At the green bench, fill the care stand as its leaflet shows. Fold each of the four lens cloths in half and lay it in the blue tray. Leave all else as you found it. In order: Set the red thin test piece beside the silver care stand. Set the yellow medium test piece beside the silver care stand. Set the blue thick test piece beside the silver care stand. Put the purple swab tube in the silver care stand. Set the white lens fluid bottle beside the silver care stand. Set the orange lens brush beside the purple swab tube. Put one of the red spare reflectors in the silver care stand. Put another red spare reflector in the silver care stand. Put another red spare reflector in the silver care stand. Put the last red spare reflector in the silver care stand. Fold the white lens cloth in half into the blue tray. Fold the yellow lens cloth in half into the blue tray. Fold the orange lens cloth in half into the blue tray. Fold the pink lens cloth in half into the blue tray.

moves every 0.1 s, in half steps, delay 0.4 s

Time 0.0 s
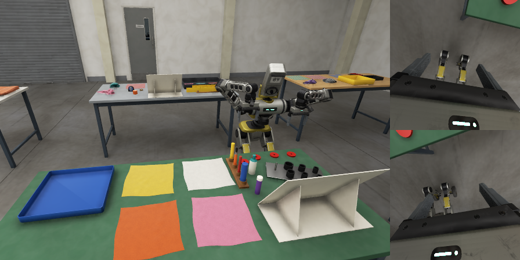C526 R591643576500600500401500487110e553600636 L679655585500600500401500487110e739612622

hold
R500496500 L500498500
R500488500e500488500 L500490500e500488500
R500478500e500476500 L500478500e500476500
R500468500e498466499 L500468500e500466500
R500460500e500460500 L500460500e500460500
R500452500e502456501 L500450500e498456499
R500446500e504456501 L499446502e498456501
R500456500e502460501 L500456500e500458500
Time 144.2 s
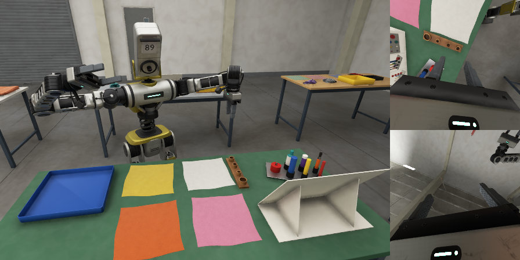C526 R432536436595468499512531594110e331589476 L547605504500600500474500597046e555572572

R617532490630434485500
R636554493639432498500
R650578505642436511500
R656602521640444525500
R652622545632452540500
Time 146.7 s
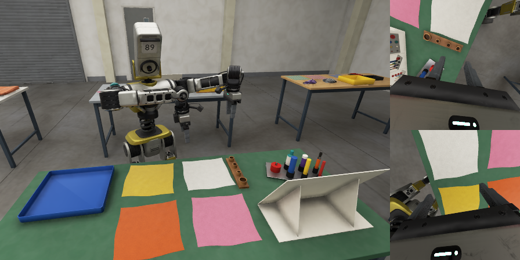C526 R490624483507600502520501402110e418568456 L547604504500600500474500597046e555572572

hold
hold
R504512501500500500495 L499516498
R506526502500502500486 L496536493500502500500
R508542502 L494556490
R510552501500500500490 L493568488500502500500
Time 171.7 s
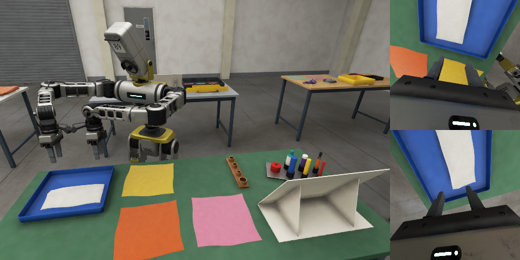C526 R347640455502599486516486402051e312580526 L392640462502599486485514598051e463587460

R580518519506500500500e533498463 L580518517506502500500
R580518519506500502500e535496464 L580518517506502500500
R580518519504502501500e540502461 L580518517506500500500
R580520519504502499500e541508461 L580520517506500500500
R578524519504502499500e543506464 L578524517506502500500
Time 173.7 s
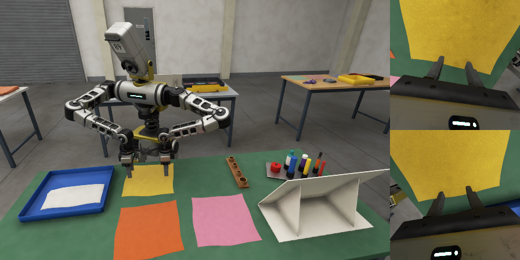C526 R419678474500600500509500400051e355598496 L465678478500600499491501600051e533600484

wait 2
R498502499 L500502500
R500506500 L500506500
R500506500
hold
R499502502 L500502500502500501497
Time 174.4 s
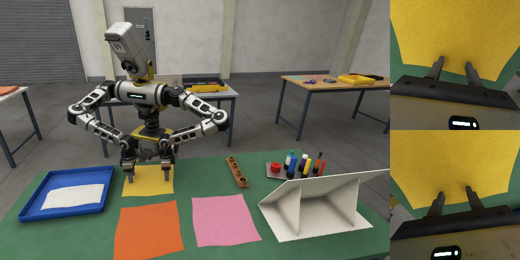C526 R419683474500600500509500400051e356601496 L465683478500600499490501600051e532602483

L500502500502500501496
R500504500 L500502500500500500509
hold
R500504500500500500494 L500504500500500500504
hold
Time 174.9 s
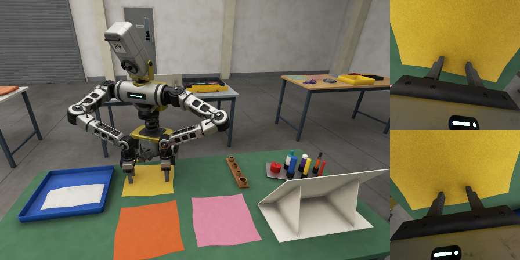C526 R419684474500600499509499400051e356601496 L465684478500600500490500600051e532602483

L500504500500500500510
hold
R500504500500500500496 L500504500500500500490
L500504500500500500490
L500504500500500500490
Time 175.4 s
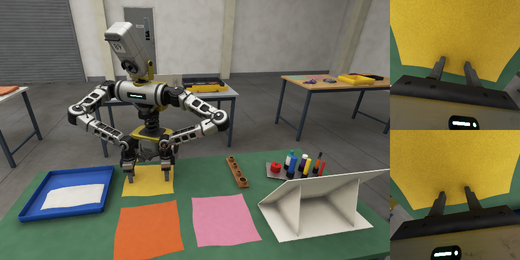C526 R419684474500600500509500400045e356601496 L465684479500600500490500600046e532602483

L501504498500500500495
R501506498
hold
R501504498
hold
R501504498500500500495 L500504500500500500496
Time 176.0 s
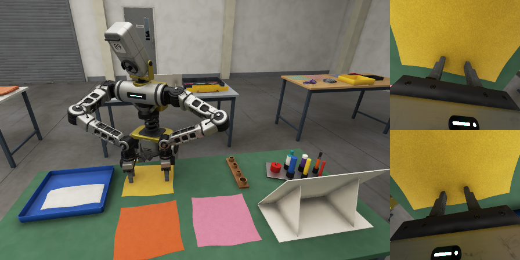C526 R419684474500600500509500400042e357602496 L465684479500600500491500600046e532602483

hold
R500504500
hold
R500506500500500500496 L500504500500500500495
hold
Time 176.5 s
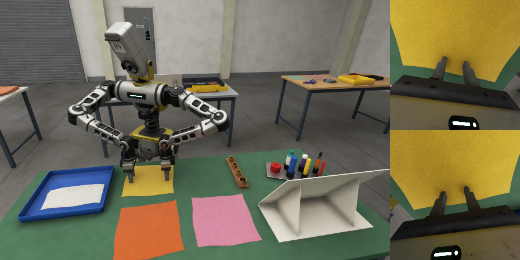C526 R419684474500600500509500400037e357602496 L465684479500600500491500600038e532602483

hold
hold
R500504500500500500494 L501504498500500500495
hold
hold
R500506500
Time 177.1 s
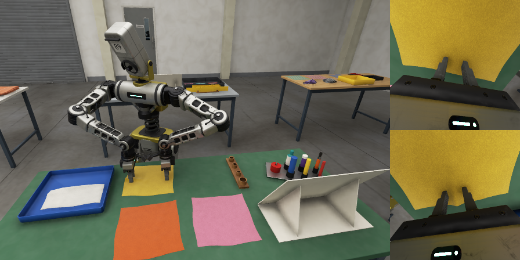C526 R419684474500600500509500400034e357602496 L465684479500600500491500600033e532602483

R500506500500500500496 L501504498500500500496
hold
hold
hold
R500504500500500500495 L500506500500500500495
L500504500
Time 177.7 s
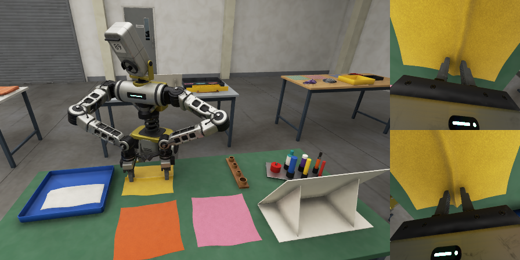C526 R419684474500600500509500400025e357602496 L465684478500600500491500600025e532602483

hold
R501506498
R501506498500500500495 L500504500500500500495
hold
R500504500
hold
R500506500500500500496 L500506500500500500495
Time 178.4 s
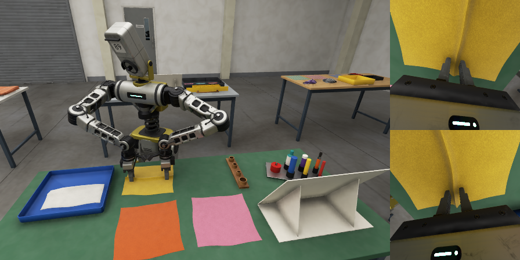C526 R419684474500600500509500400016e357602496 L465684479500600500491500600016e532603483

hold
L502504501
R500504500
R498504499500500500496 L500504500500500500497
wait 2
R500506500
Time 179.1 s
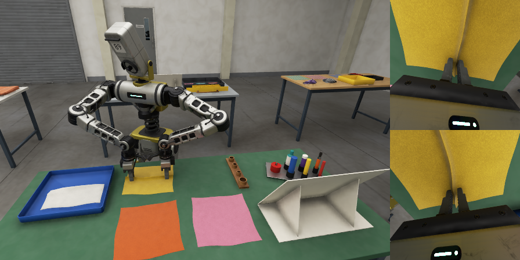C526 R419684474500600500509500400013e357602496 L465684478500600500491500600012e532603483

R500506500500500500497 L500506500502500501497
hold
R499504498500500500505 L502504501500500500505
hold
R500506500500500500495 L500504500500500500495
hold
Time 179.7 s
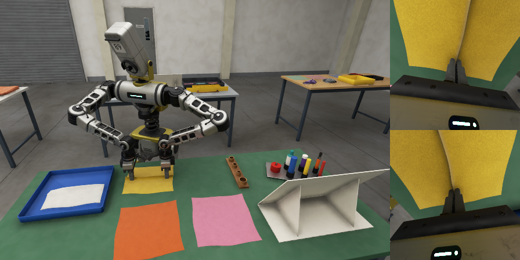C526 R419684474500600500509500400002e357602496 L465684479500600500491500600002e532603483

hold
hold
hold
R500504500 L501506498
hold
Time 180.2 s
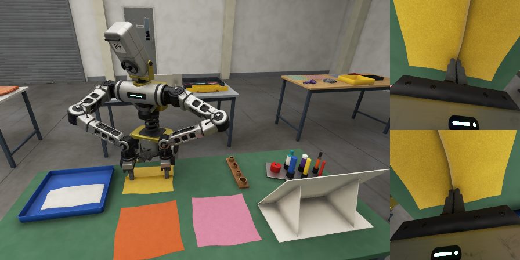C526 R419684474500600500509500400002e357602496 L465684479500600500491500600002e532603483

L500504500
R500506500
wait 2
R500494500 L500492500
R500482500 L502480501
R501464498 L501464498
R498450499 L501452498
R498444499 L500446500
R500444500 L500444500
R500444500 L502444501
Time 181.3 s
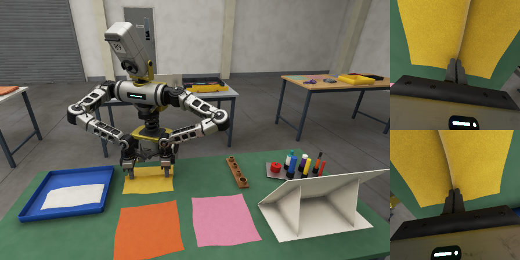C526 R420680474500600500509500400002e356599496 L465680478500600500491500600002e533601484

R500444500e492462500 L500444500
R500444500 L500444500
R500442500 L500442500
R500442500 L500442500
R500444500 L500444500
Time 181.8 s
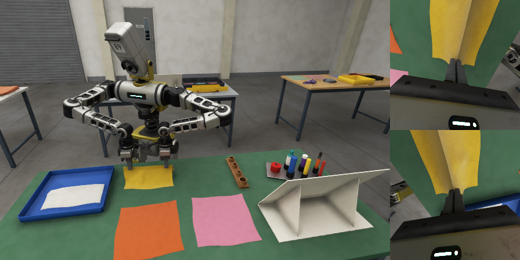C526 R419664474500600500509500400002e353590496 L465664478500600500491500600002e536596486

R500444500 L500446500
R498444499 L498446499e499478496
R489448495498500499500e499482502 L488448497e489476487
R475454491e478474511 L475454491498500499500
R460472487496500499500e467474516 L462470488496500499500
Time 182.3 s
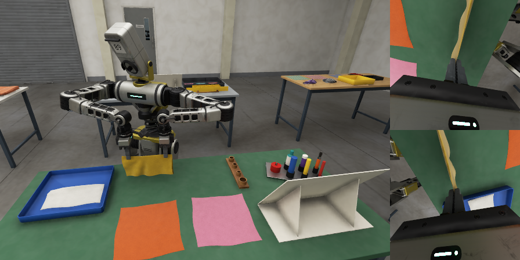C526 R419648474500600500509500400002e352582496 L465648478500600500491500600002e537591487

R451486483496500499500 L450486485496498499500
R446496479496498501500 L447496482494498498500
R446498479494498500500 L445498481494498500500
R445500481494500500500 L445500483494498500500
R445502481494500500500 L445502483494500500500
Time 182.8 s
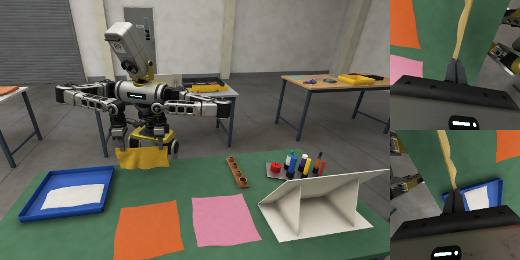C526 R413638472500600498509498400002e347576499 L459638477500600498491502600002e532587481

R445502481494498498500 L446502483494500500500
R446500479494498498500 L447500482494498500500
R446498479494498500500 L447500482494498500500
R445500481496500501500 L446500483
R445502481496500501500 L445500483494500498500
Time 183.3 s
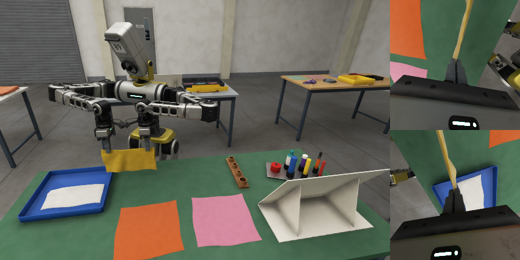C526 R396638466501600492511492401002e333577506 L442637471501600492489508599002e513585467

R445500481494498500500e470498525 L445500483494498498500
R445500481494498498500 L446500483494498500500
R447500482494500498500 L447500482494498500500
R447500480494500500500 L447500482494498500500
R446500479494498500500 L445500483494500500500e448492494
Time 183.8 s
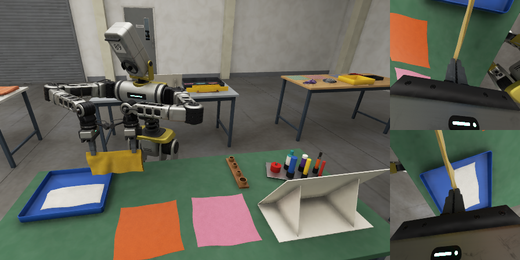C526 R381638461501599487512487402002e324578513 L426637466502599487488513598002e496585461

R445500481494498500500 L445500483494500500500e443492497
R445500481494498500500 L445500483494498500500e444492499
R445500481494500498500 L446500483494498500500e444498501
R445500481494500498500 L447498482494500500500e449496503
R445500481494498500500 L445498481494500498500
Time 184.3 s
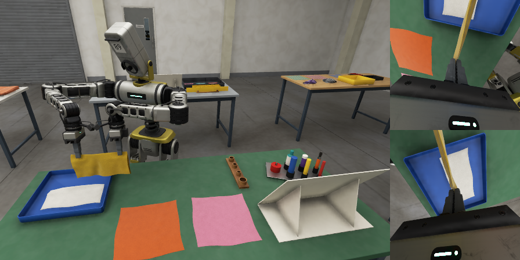C526 R366638455502598481513481403002e317580520 L411638461503598481487519597002e481583459

R446500479494498500500 L445500483494498498500
R447500480 L446500483494498500500
R447500482494500498500 L446500483494500500500
R447500482494498500500 L446502483494500500500
R447504482494498500500e493498511 L446504483494498500500
